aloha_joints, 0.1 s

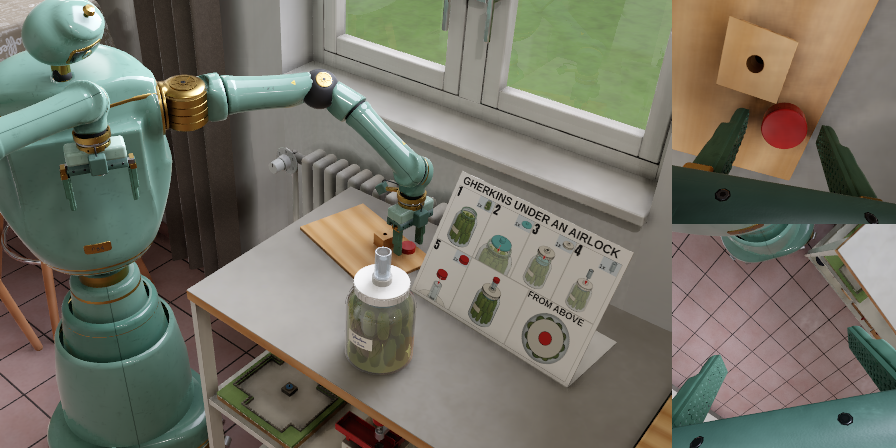R joints 116 5 -78 116 -107 115 -105, 283 34 323, 0 0 -100, 0 100 0, 110. L joints 90 94 -119 65 127 -66 4, 264 719 28, 1 0 -100, -35 94 0, 62. Torso joints 301. Base. Camera 1674 23 1177, -77 28 -57, 34 94 0
[1.577, 1.643, -2.074, 1.134, 2.215, -1.160, 0.062, 0.57, 2.030, 0.088, -1.364, 2.019, -1.860, 2.010, -1.833, 1.00, 0.301, 0.000, 0.000, 0.000]

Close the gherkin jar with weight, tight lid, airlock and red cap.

[1.566, 1.633, -2.088, 1.125, 2.226, -1.136, 0.047, 0.57, 2.030, 0.088, -1.364, 2.019, -1.860, 2.010, -1.832, 1.00, 0.301, 0.000, 0.000, 0.000]
